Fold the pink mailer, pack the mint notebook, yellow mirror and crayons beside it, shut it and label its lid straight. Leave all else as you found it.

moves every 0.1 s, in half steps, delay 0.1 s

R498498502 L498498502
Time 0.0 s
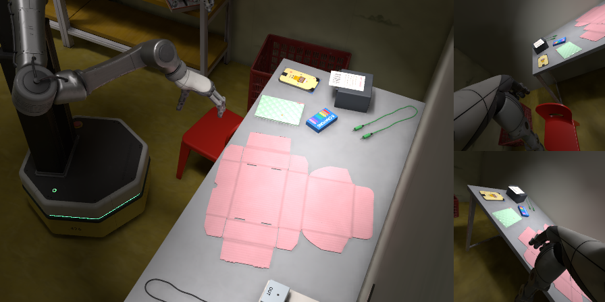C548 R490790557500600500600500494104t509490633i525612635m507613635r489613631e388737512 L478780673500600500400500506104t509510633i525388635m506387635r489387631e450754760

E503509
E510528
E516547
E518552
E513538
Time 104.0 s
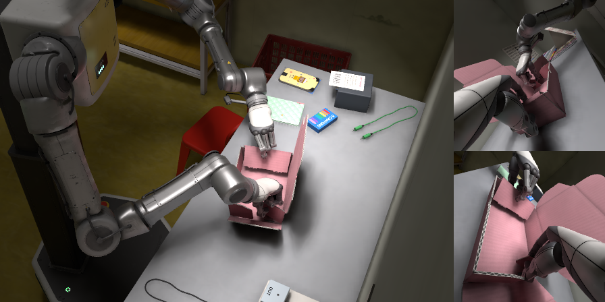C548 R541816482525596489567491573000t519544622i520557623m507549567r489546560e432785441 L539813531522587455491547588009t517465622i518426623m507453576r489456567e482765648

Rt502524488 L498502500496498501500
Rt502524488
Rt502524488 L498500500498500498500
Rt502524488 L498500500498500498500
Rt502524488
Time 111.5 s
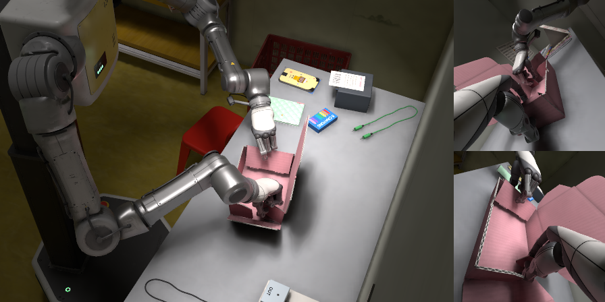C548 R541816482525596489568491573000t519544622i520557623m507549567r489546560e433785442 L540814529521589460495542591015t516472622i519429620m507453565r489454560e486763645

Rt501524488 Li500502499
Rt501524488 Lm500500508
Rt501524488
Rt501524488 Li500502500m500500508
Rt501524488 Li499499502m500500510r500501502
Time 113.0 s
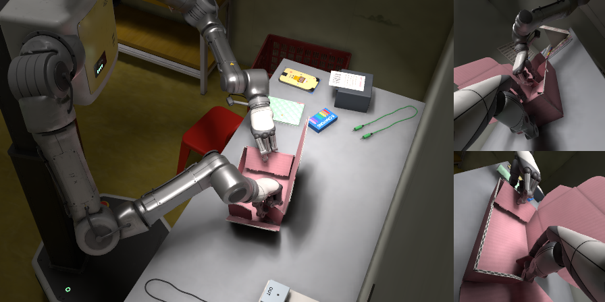C548 R541816482525596488568492573000t518543623i520557623m507549567r489546560e433785442 L539814529521589459495543590013t517467622i517424623m507453570r489457570e485764645

Rt501525487 Lt501492498m500499500r500500497
Rt501525488 Lt501492498i501506498m500499500r500500497
Rt501525488 Lt501491498m500501500r500500497
Rt501525487 Lt501491499m500501501r500500497
Rt501524487 Lt501490499r500499497
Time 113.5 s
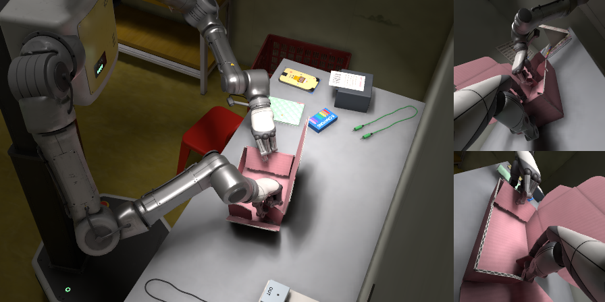C548 R541816481525596488568492573000t518543623i520557623m507549567r489546560e432785442 L540815529521589460495541591015t517469621i518427622m507450567r489457565e486764645

Rt501524487 L492536491
Rt501525488 L493538493t501490498m500502501r500499497
Rt501525488 L493540493
Rt501525488 L493542493
Rt501525487 Lt501490498r500498499
Rt501525487
Rt501525487
Rt501525487
Rt501525487
Rt501525487
Rt501525487
Rt501525487
Rt501525487
Rt501525487 L493542495t502483496i502511497m500502503r500501501
Rt501525488 Lt502474491i503519492
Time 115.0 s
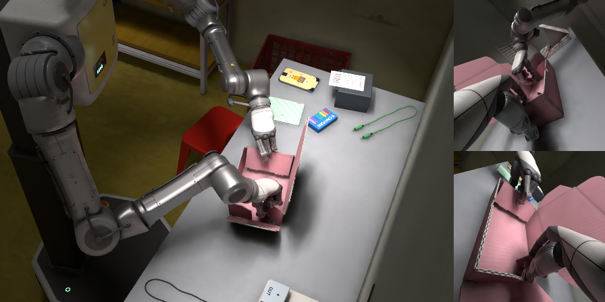C548 R541816481525596488568492573000t518543623i520557623m507549567r489546560e433785442 L540815528521590461495541591015t516469622i518427622m507450566r489453560e486764644

Rt501525487 L493542497t503472490i504520490m500502502
Rt501525487i505477483 Lt503473490r500499500
Rt501525487 L495540497t503473490r500499499
Rt501525487 Lt503473489i503517491m500502501
Rt501525487 Lt503473489
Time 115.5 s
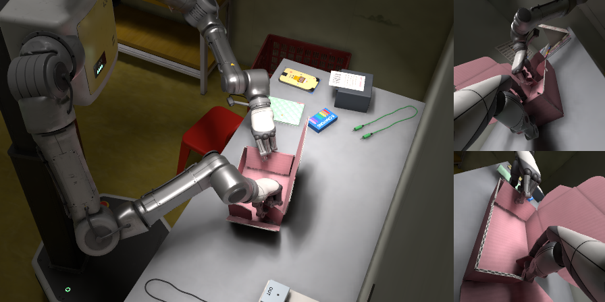C548 R541816481525596488568492573000t518543623i520557623m507549567r489546560e433785442 L540815529521590461495541591011t517468622i519431621m507450567r489453561e486763645

Rt501525487 Lt503473489
Rt501525487 Lt503473490
Rt501525487 Lt503473490
Rt501525487 Lt503473489
Rt501525487 Lt503473489
Rt501525487 Lt503474489
Rt501525487 L493540495503500504500t503474489
Rt501525487 L493540495509500503500t503474489
Rt501525487 L493540497511498502500t503474490
Rt501525487 L493540497513498502500t503474490
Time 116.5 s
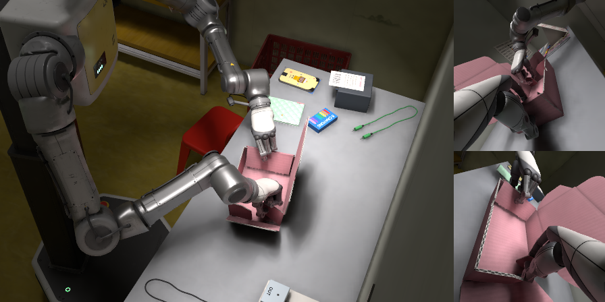C548 R541816481525596488568492573000t518543623i520557623m507549567r489546560e433785442 L540815529522591464495538593010t517467622i519431621m507450566r489453560e486764644

Rt501525487 L494540499513500502500t503474489i502516492
Rt501525487 L494540499513500502500t503475489
Rt501525487 L494540499514498500500t502475489
Rt501525487 L494540501514498500500t502475489
Rt501525487 L494540503510498500500t502475489
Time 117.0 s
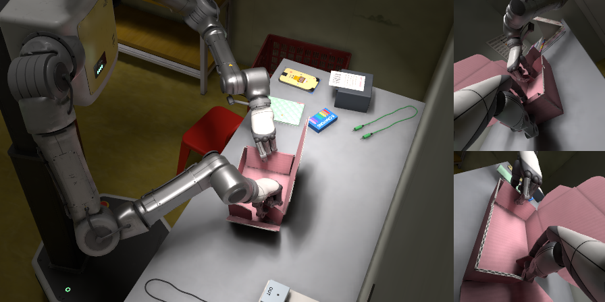C548 R541816481525596488568492573000t518543623i520557623m507549567r489546560e433785442 L540815529524593474496528596008t517466622i519432620m507451564r489453560e487765642

Rt501525487 Lt502476489
Rt501525487 Lt503476489i503515494
Rt501525487 Lt503476489
Rt501525487 Lt502476489
Rt501525487 Lt503473489i502518493
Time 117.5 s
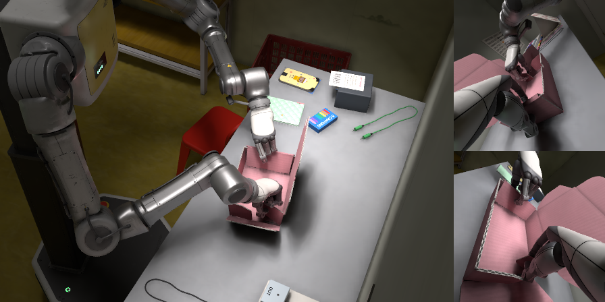C548 R541816481525596488568491573000t518543623i520557623m507549567r489546560e432785442 L540815529525594476496526596007t517465622i520432620m507451564r489453560e486766641

Rt501525487 Lt503473489
Rt501525487 Lt503473488
Rt501525487 Lt503473488
R500502502t501525487 Lt503473488
Rt501525487 Lt503473488
R500504502t501525487 Lt503473488
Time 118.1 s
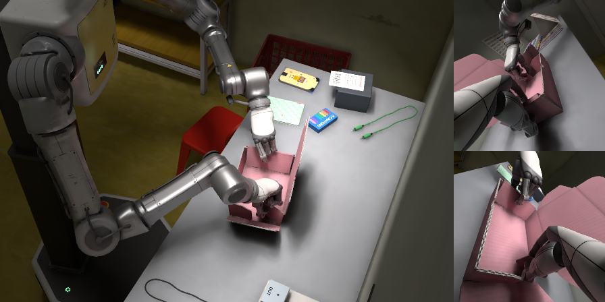C548 R541816481525596488568491573000t518543623i520557623m507549567r489546560e432785442 L540815529525594476496526597007t517464622i519432620m507451564r489453560e487765641

R500506502t500525487 Lt503473488
Rt500525487 Lt503473488
Rt500525487 Lt503473488
Rt500525487 Lt503473488
Rt500525487 Lt503473488
Rt500525487 Lt503473488
Rt500525487 Lt503473488
Rt500525487 Lt503473488
Rt500525487 Lt503473488
Rt500525487 Lt503475489
Rt500525487 L494540501501498504500t501487496i501509497m500500502
Rt500525487 L494540501497498505500t500501500i500501500m500500501
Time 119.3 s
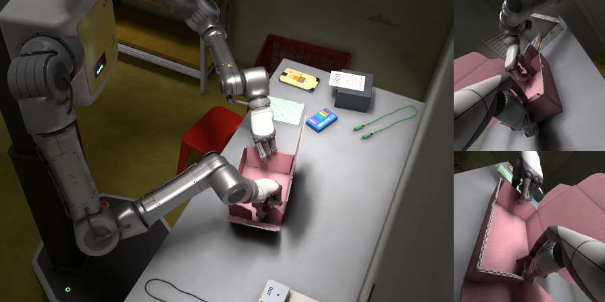C548 R541816482525596488568491573000t518543622i520557623m507549567r489546560e432786442 L540815529525594476496526597007t517464623i519432620m507451564r489453560e487765641

Rt500525487 L494540501495498505500i500499500
Rt500525487 L494540501495498505500
Rt500525487 L494538503495498505500t500499500i500499500
Rt500525487 L494538503492498503500t500501500i500498501r500501501
Rt500525487 L492540501494498503500t499503500i499495501m500501503
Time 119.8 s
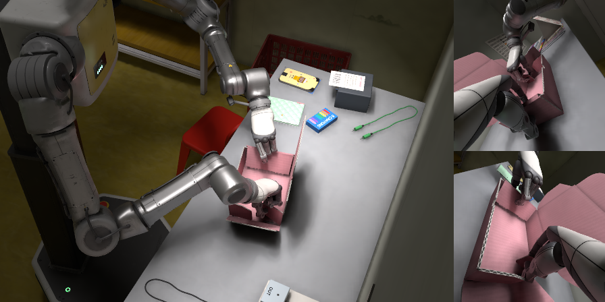C548 R541816481525596488568491573000t518543622i520557623m507549567r489546560e432786442 L540815529523593471495531595012t517468623i518430621m507451564r489453560e486765642

Rt500525487 L492540501t500503499r500500501
Rt500525487 L492542499i499497500
Rt500525487 L492544499501500504500i500500499m500501504
Rt500525487 Lt500499500
Rt500525487 Lt500501500i500499502m499502518r500503510
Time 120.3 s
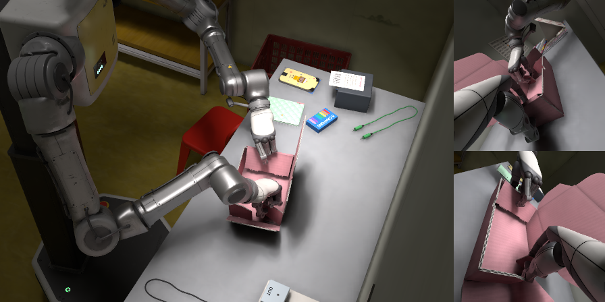C548 R541816481525596488568491573000t518543622i520557623m507549567r489546560e432786442 L540815528523592469495533594017t516472622i518426621m507451564r489454561e486766642

Rt500525487 Lt500499500i499498502m500502517
Rt500525487 L494544501t500497499i500501501m500501515r500501506
Rt500525487 Lt501492499i501506499m500499508r500499498
Rt500525487 Lt499502501i500502501m499500509r500500501
Rt500525487 Lt499504501i500501501m499500511
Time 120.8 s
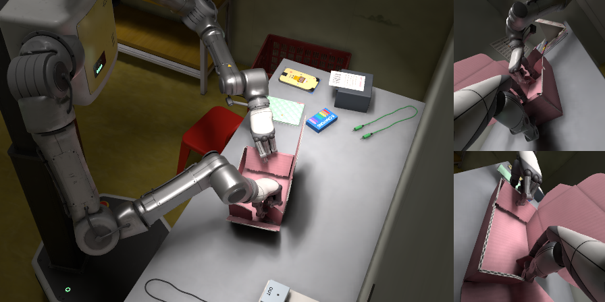C548 R541816482525596488568491573000t518543622i520557623m507549567r489546560e432786442 L539815529523592467495535594012t517468621i518426623m507453567r489456569e485766643

Rt500525487 Lt499505501m499500513
Rt500525487 Lt500499500i500501500m500499519
Rt500525487 Lt501495500m500500514
Rt500525487 Li500501500m500499513
Rt500525487 Lt501495500m499498511
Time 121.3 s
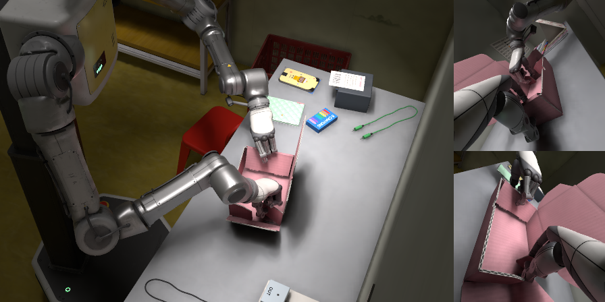C548 R541816482525596488568491573000t518543623i520557623m507549567r489546560e432786442 L539815529524591467495535593013t516469623i517425624m507454569r489457571e485766643

Rt500525487 Lt501495500
Rt500525487 Lt500498500
Rt500525487 Lt501489496i502511496m500499509r500500498
R502504500t500525487 Lt502480492i504521491m500499506r500500497
Rt500525487 Lt503473488i505526487m500499504r500500497
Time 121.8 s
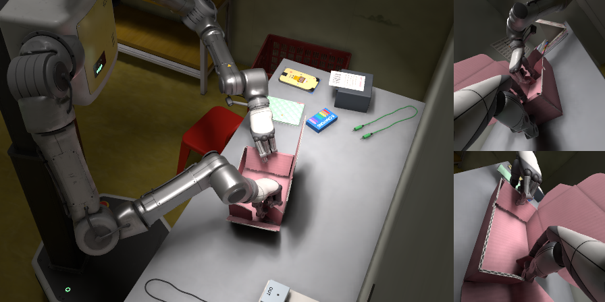C548 R541816482525596488568491573000t518543622i520557623m507549567r489546560e432786442 L539815529524591467495535594009t517467622i518431622m507453568r489456570e485766643

Rt500525487 Lt503473488i504520489m500499502r500500497
Rt500525487 Lt503472488i503518490m500500502r500500497
Rt500525487 Lt503472489i502517491m500501502r500500497
Rt500525487 Lt503472489m500502501r500500497
Rt500525487 Lt503472489r500499497
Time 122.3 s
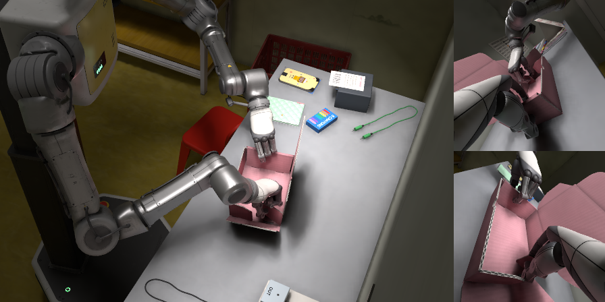C548 R541817481525596488568491573000t518543623i520557623m507549567r489546560e432786442 L539815529523592469495533594007t517467622i521437621m507450566r489456565e486765642

Rt500525487 Lt503472489r500499497
Rt500525487 Lt503472489m500501502r500499497
Rt500525487 Lt503472489r500499498
Rt500525487 Lt503472489
Rt500525487 Lt503472489r500498499
Rt500525487 Lt503472489
Rt500525487 Lt503472489
Rt500525487 Lt503472489
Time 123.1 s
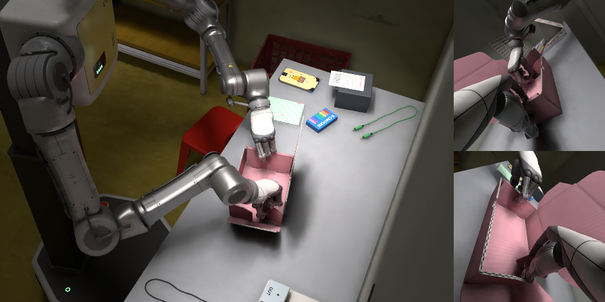C548 R541817481525596488568491573000t518543623i520557623m507549567r489546560e432786442 L539815528523592469496533594007t517466622i520437621m507450566r489453560e486765642

Rt500525487 L496540501t503472489
Rt500525487 L497534505501500504500t503472489
Rt500525487 L497528507501502504500t503472488
Rt500525487 L500524510t503473488
Rt500525487 L500518512499500504500t503473488
Rt500525487 L500512514499500506500t503474488
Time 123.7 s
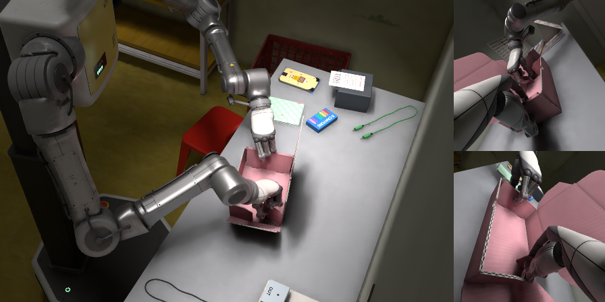C548 R541817481525596488568491573000t518543622i520557623m507549567r489546560e432786442 L539815529521593469497532595006t517464623i520435621m507449567r489453560e488763644

Rt500525487 L501506516499502506500t503474487
Rt500525487i505478484 L500500514499502504500t503475488m500502500
Rt500525487 L500500510t503476489i503519489
Rt500525487 Lt502477489i503520488
Rt500525487 Lt502478489
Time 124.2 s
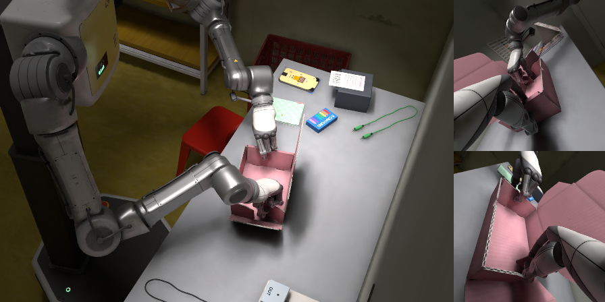C548 R541817482525596489567491573000t518543622i520557623m507549567r489546560e432786442 L540815531518593469498532595003t518461622i519434622m507450568r489453560e489760646

Rt500525487 Lt502478489
Rt500525487 Lt502478489
Rt500525487 Lt502478489
Rt500525487 Lt502478489
Rt500525487 Lt502478489
Rt500525487 Lt502478489
Rt500525487 L498500502t502478490
Rt500525487 L499498504t502478490
Rt500525487 L501496504t502475489i504522487
Rt500525487 L500494502t502475488i504523486
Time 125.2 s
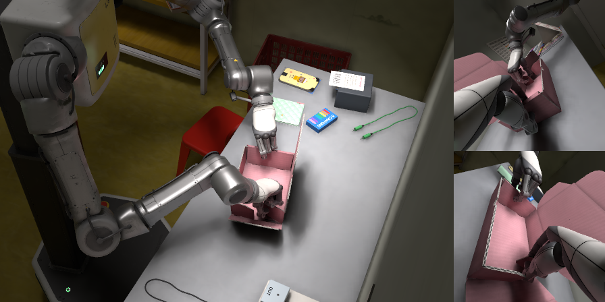C548 R541817482525596489567491573000t518543622i520557623m507549567r489546560e432786442 L540815532518593469498532595002t518461623i519435622m507450568r489453560e490759646

Rt500525487 L498494502t502475488
Rt500525487 Lt502475487
Rt500525487 L498496502498500500500t502475488
Rt500525487 Lt502475488
Rt500525487 Lt502476488
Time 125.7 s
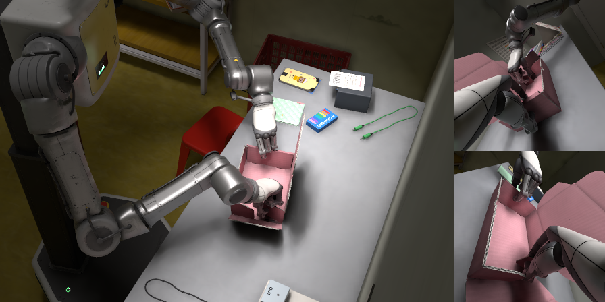C548 R541817482525596489567491573000t518543622i520557623m507549567r489546560e432786442 L540815532518594470498531595001t518460623i520435622m507450568r489453560e490759646

Rt500525487 Lt502476488
Rt500525487 Lt502476488i503523486
Rt500525487 Lt502476488
Rt500525487 Lt501476488
Rt500525487 Lt502476488
Rt500525487 Lt502476488
Rt500525487 L498496500t501478489i503520488
Rt500525487 L498500498t500482492i502516491
Rt500525487 L497506496t500485494i502513493
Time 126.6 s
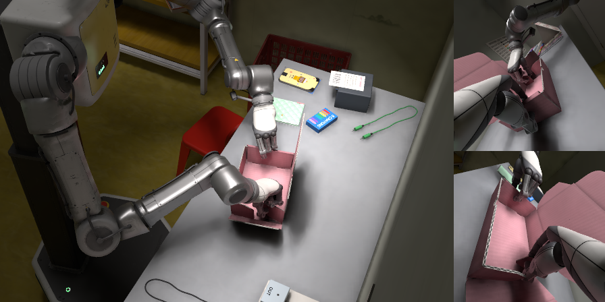C548 R541817482525596489567491574000t518543622i520557623m507549567r489546560e432786442 L540815532518593469498531595001t518460623i519436623m507451568r489453560e490759646

Rt500525487 L497512496t500487495i502512494
Rt500525487 L497518496t500489496i502510495
Rt500525487 L498524498t499490496i501509495
Rt500525487 L498530498t501489496i500507497
Rt500525487 L498534498t501490496i500506497
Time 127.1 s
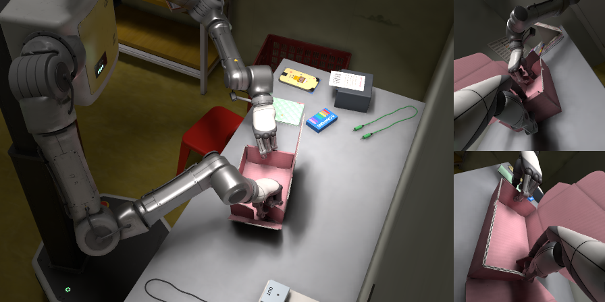C548 R541817482525596489567491573000t518543622i520557623m507549567r489546560e432785442 L540815532519593468498533594002t518461622i519436622m507450567r489453560e490759645

Rt500525487 L498538498t501490497i501506498
Rt500525487 Lt501490497i501505498
Rt500525487 L498540498t501490497
Rt500525487 Lt501490497
Rt500525487
Rt500525487 Lt501491497
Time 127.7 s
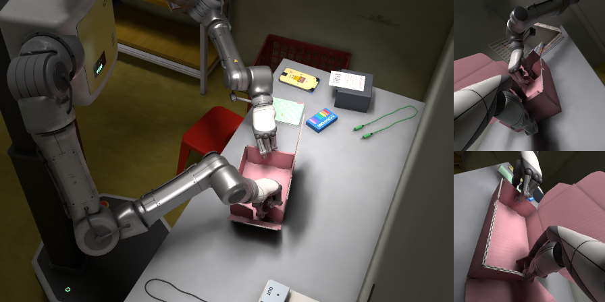C548 R541817482525596489567491573000t518544622i520557623m507549567r489546560e432785442 L540815531520593467499533594003t518461622i519436622m507449567r489453560e490759645

Rt500525487 Lt501491497
Rt500525487 Lt501491497
Rt500525487 Lt501491497
Rt499525487 Lt501488497i501507497m500502502
Rt499525487 L496530503t502480493i502514493m500502503r500501501
Rt499525487 L496522503t503474488i504521488m500502502
Rt499525487 L498512500t503474488
Rt499525487 L498506500t503474487
Rt499525487 L498502500t503473487r500499499
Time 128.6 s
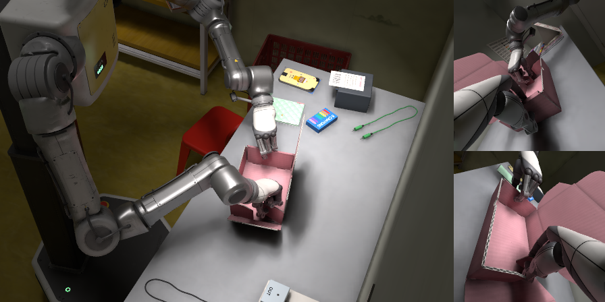C548 R541817482525596489568491573000t518543622i520557623m507549567r489546560e432786442 L540815531519593469499532595001t518460623i519436623m507450568r489454561e490759645

Rt499525487 L498500500t503474486m500501500
Rt499525487 Lt503474486i504522487
Rt499525487 Lt503474486
Rt499525487 Lt503474486
Rt499525487 Lt503474486
Rt499525487 Lt503474486
Rt499525487 Lt503474486
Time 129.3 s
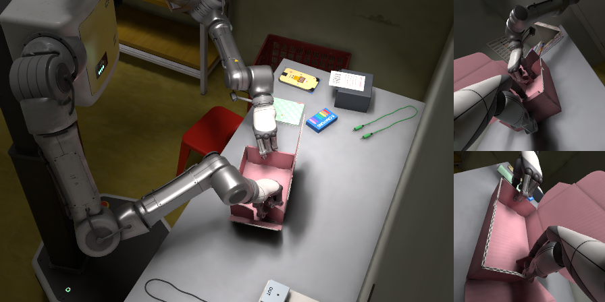C548 R541817482525596489568491573000t518543622i520557623m507549567r489546560e432786442 L540815531519593469498531595000t518460623i520436623m507451568r489453560e490759645

Rt499525487 Lt503474486
Rt499525487 L496500501492500503500t503474486
Rt499525487 L496500501489500504500t503474486
Rt499525487 L498500500486498502500t504474486i503521487
Rt499525487 L498498500486498502500t504474486
Rt499525487 L496498499487500504500t503474487
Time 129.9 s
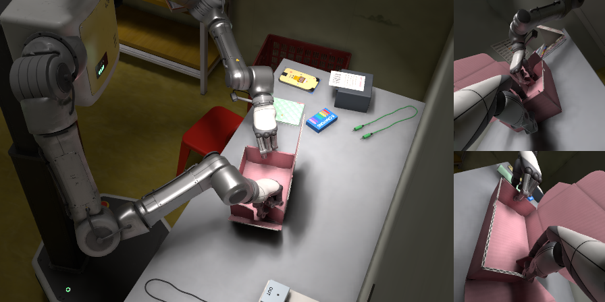C548 R541817482525596489568491573000t518543622i520557623m507549567r489546560e432786442 L540815531517591463498538592000t518459622i520436623m507451568r489453560e490758647

Rt499525487 L498498498485500505500t504475487
Rt499525487 L498498498484500503500t504475488
Rt499525487 L500496500486498502500t504475487
Rt499525487 Lt504475488i504522486
Rt499525487 Lt503475488
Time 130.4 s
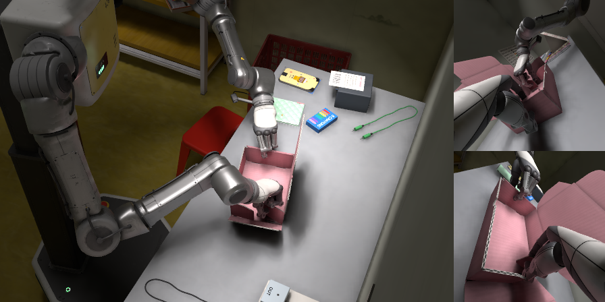C548 R541817482525596489568491573000t518543622i520557623m507549567r489546560e432786442 L540814531515588454497546588000t518459622i519435624m507451568r489453560e492754648

Rt499525487 Lt503475488
Rt499525487 Lt503475488
Rt499525487 Lt503475488
Rt499525487 Lt503475488
Rt499525487 L495498497t503475488i504523485
Rt499525487 L495498495510500498500t503475489
Rt499525487 L495496495520500496500t503475489
Rt499525487 L497496496516498497500t504475488e496512491
Rt499525487 Lt504475488
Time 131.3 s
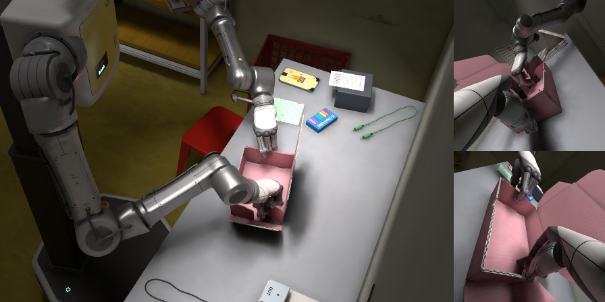C548 R541817481525596489568491573000t518543622i520557623m507549567r489546560e432786442 L540814531516591463498538593000t518459622i520436623m507451567r489453560e491756647

Rt499525487 Lt504475487
Rt499525487 Lt504475487
Rt499525487 Lt503477489i503520487
Rt499525487 L498502498t503482492i502516490
Rt499525487 L498508498t503485493i502513492
Rt499525486 L498514498t502487495i502511494
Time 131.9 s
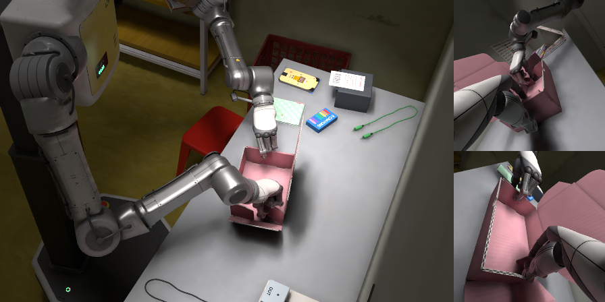C548 R541817481525596489568491573000t518543622i520557623m507549567r489546560e432785442 L540814531517592464498537593000t518459622i519436623m507451567r489453560e491757647

Rt499525486 L498520500t502488496i502510495
Rt499525487 L498526500t502490497i501509495
Rt499525487 L498530498t501490496i501508496
Rt499525487 L498534498t501491497i501507496
Rt499525486 L498538500t501491498i501507497
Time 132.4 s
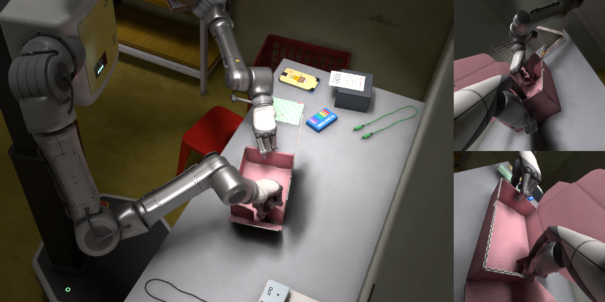C548 R541817481525596488568491573000t518543622i520557623m507549567r489546560e432785442 L540815531518591463499538593001t518460621i519435623m507450567r489453560e491757646

Rt499525486 L498540500t501491498
Rt499525486 L498540500t501491498
Rt499525487 L498542500t500492498i500506497
Rt499525487
Rt499525486 Lt501492498
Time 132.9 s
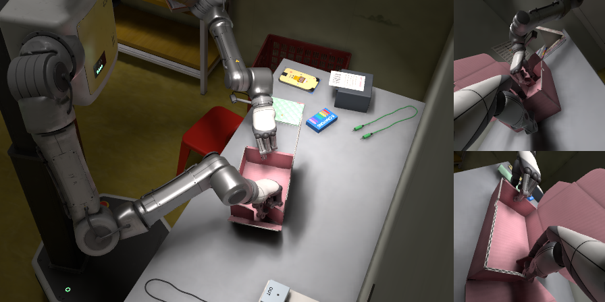C548 R541817481525596488568491573000t518543622i520557623m507549567r489546560e432785442 L540815531519591462499539592002t518460621i519435623m507449567r489453560e492757646

Rt499525486 Lt501492498
Rt499525486 Lt501492498
Rt499525487 Lt501492498
Rt499519491i504482489 Lt501494499i501505498m500501501
R498498502498494502500t499507498i501494497 L496538501t500498500i500502500m500500501
R496496501496490503500t500499500i500501500 L496532503t500501500i500499500
R496494501496488503500 L496528503
R496492503496486501500t500499499 L495522505t500501500
R496492503496486501500i500500499 L495518505t500502500i500499500
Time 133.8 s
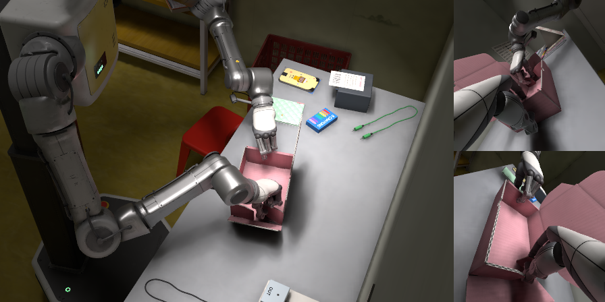C548 R540816481524596488562494578000t518541623i519559623m507549567r489546560e434783438 L540815531518591462498539592003t518461621i519433623m507449567r489453560e491757647

R496486499496484503500t500498499i500503499 L495512505t499504500i499497500m500501502r500501501
R495456493497476507500t499494500i499508500m500499504r500499503 L495504505t499509500i499493499m500503504r500502504
R494424487499468508500t498490500i498511501m500498507r500498506e545448445 L496492503t498509501i498491500m500505507r500503507
R493410481501466508500t498489500i498511501m500498508r500497507e547440445 L496468501m499506510r500502507
R487412474501470508500t498489500i498510501m499500507r500499506e537442447 L497446496504500501500i500499501m499501511r500501506
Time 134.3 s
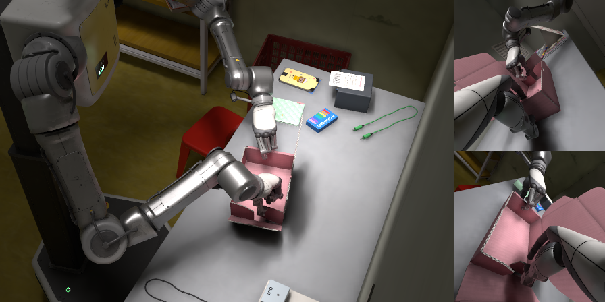C548 R540806480523597490545498589008t517533622i518568623m507547573r489545565e442774427 L540814532517592463498537593015t516470622i517425623m507453573r489456566e491756648

R471430452505488503500t499490500i499510500m499500505r500499505 L498448476524498510500t500502500i501502500m500499505r500500504
R457454430508508499500t498490501i499511501m500501503r500500503 L500462453544496517500i500503500m500498501
R447472410511522496500t498492502i499508502m500500502 L502470441554494521500
R442484403513530494500 L502474441557494522500
R442496403514530489500e386508478 L501486449550494519500
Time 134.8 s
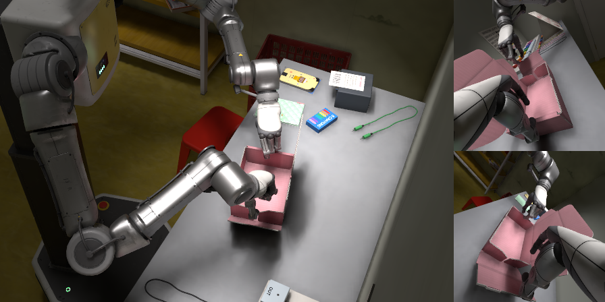C548 R530792464524597496545493589031t514518624i516584625m507547580r489543571e427768414 L540804524505600494492507599017t516473622i517426624m507453580r489456571e507750630

R449510409516526489500e388510489 L499504460541496515500
R462532422520516486500e405510501 L495538474524498508500
R476548435522508484500 L495566485509500503500
R487540460516504487500 L494584491
R492522479509502492500 L495582493
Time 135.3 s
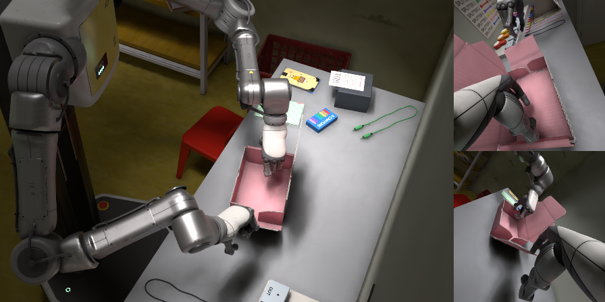C548 R521798444535593508556472578032t514517624i516584626m506547580r489543571e404770414 L539813516495598519490481598017t516473622i517426624m507453580r489456571e511750613

R497508492 L495560497
L496538501
L497526505
L495530509i499496503
L495530509i499494504
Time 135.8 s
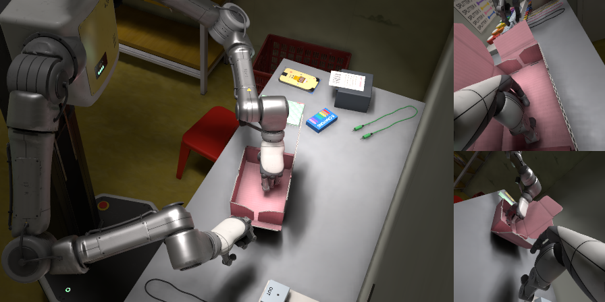C548 R520800442538592510556469577032t514517624i516584626m506547580r489543571e403770414 L539823514496598517490482598014t516473622i518431620m507453580r489456571e509754611

Li498492505
Li498491507
L494526513506500501500i498489508
Li497488508
Li497486509
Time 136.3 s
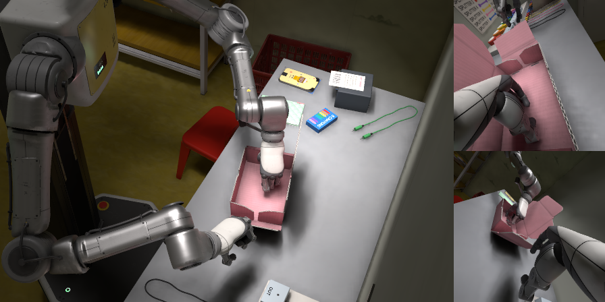C548 R520800442538592510556469577032t514517624i516584626m506547580r489543571e403770414 L539823514496599516490484598014t516473622i519432620m507453580r489456571e509755611

Li497485509
Li497484509
R502500502 Li497483508
hold
Li497482508
Li497481508
Li496480508
R503506508502500500500
R509522517504500497500 Li496479508
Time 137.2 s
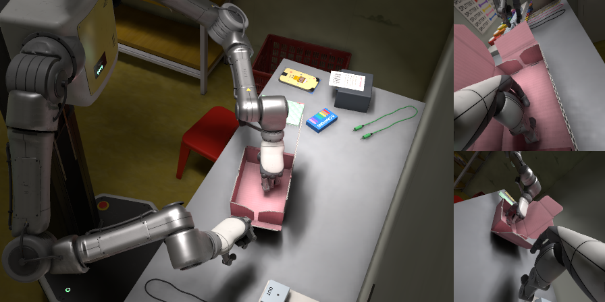C548 R521801442538592511556468577032t514517624i516584626m506547580r489543571e404771415 L539822514496599516490484598014t516473622i518431621m507453580r489456571e509754611

R512534524507500495500
R515536526507500495500 Li496478507
R513522530507500495500
R511494539507500495500 Li496477507
R510480547507500495500
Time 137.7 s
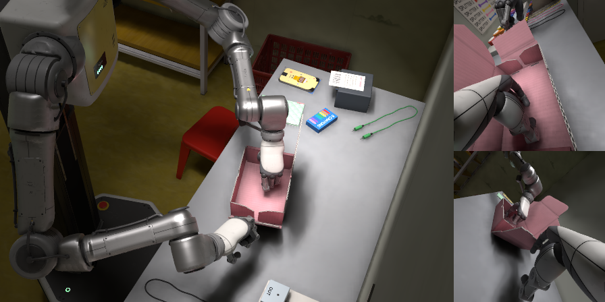C548 R524806450542589517554461574032t514517624i516584626m506547580r489543571e405776420 L539822514496599516490484598015t516473622i518430621m507453580r489456571e509754611

R511478553507500495500 Li496477507
R511486553507498495500 Li496477507
R512494545506496497500 Li496477507
R511500539506494499500 Li496476507
R511502537506494499500
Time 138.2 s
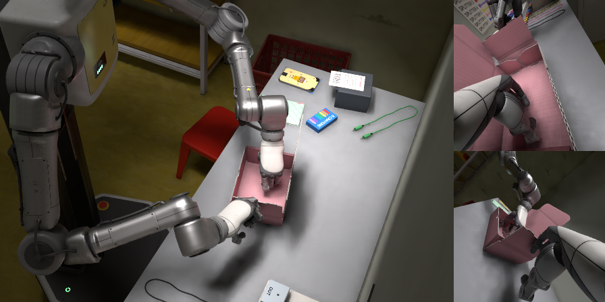C548 R527803462544587523551455573032t514517624i516584626m506547580r489543571e408779425 L539822514496599516490484598015t516473622i518430621m507453580r489456571e509754611

R511500537506494499500i500501499e517512517
R510498535506492499500
R510498535504492499500
R510500535504492499500 Li496476507
R510502533504492499500
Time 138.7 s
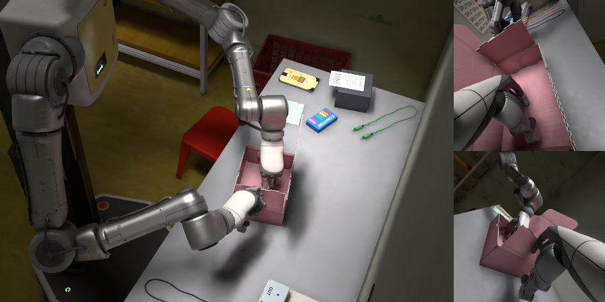C548 R529803472543585530546451574032t514517624i516584625m506547580r489543571e413781428 L539822514496599516490484598015t516473622i518429621m507453580r489456571e509754611

R510508533504490501500 Li496475507
R510512535503490504500
R511512537503490504500i500503501
R510516535497490507500i500504502
R509524529487490508500i500504502
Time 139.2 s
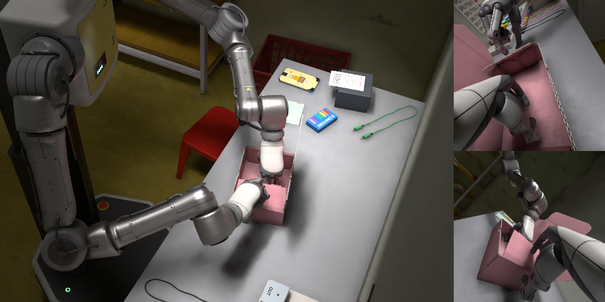C548 R532805481538586535541451577032t514517624i516584625m506547580r489543571e419782429 L539822514496599516490484598015t516473622i518429621m507453580r489456571e509754611

R507524519481492509500
R504518509480496512500 Li496475507
R502512502479500510500
R500512500479500510500
R502510500483500507500
